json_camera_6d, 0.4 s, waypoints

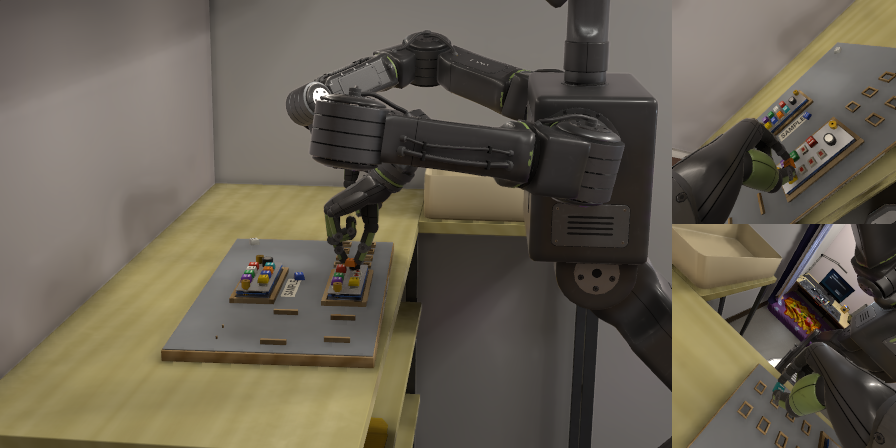R 56 -26 2010, -1 96 29, 100 -1 7, 2, tips 15 35 124, 16 59 126, 7 45 65, -10 42 58, -22 41 52. L 23 49 1753, 0 97 26, 97 6 -22, 3, tips 15 -34 125, 16 -59 126, 6 -45 65, -10 -41 58, -22 -41 52. Base. Camera 581, 0 -97 -26
{"right": {"position": [0.056, -0.026, 2.010], "rotation": [-0.071, -0.290, 0.954, 0.997, -0.012, 0.070], "gripper": 0.002, "thumb": [0.015, 0.035, 0.124], "index": [0.016, 0.059, 0.126], "middle": [0.007, 0.045, 0.065], "ring": [-0.010, 0.042, 0.058], "little": [-0.022, 0.041, 0.052]}, "left": {"position": [0.023, 0.049, 1.753], "rotation": [0.225, -0.249, 0.942, 0.974, 0.058, -0.217], "gripper": 0.003, "thumb": [0.015, -0.034, 0.125], "index": [0.016, -0.059, 0.126], "middle": [0.006, -0.045, 0.065], "ring": [-0.010, -0.041, 0.058], "little": [-0.022, -0.041, 0.052]}, "base": [0.000, 0.000, 0.000]}

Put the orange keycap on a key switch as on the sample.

{"right": {"position": [0.056, -0.026, 2.009], "rotation": [-0.071, -0.290, 0.955, 0.997, -0.012, 0.070], "gripper": 0.001, "thumb": [0.017, 0.042, 0.122], "index": [0.017, 0.052, 0.124], "middle": [0.007, 0.045, 0.065], "ring": [-0.011, 0.042, 0.058], "little": [-0.021, 0.041, 0.052]}, "left": {"position": [0.033, 0.052, 1.782], "rotation": [0.105, -0.252, 0.962, 0.994, 0.027, -0.101], "gripper": 0.000, "thumb": [0.016, -0.042, 0.123], "index": [0.017, -0.051, 0.124], "middle": [0.006, -0.045, 0.065], "ring": [-0.010, -0.042, 0.057], "little": [-0.021, -0.041, 0.053]}, "base": [0.000, 0.000, 0.000]}
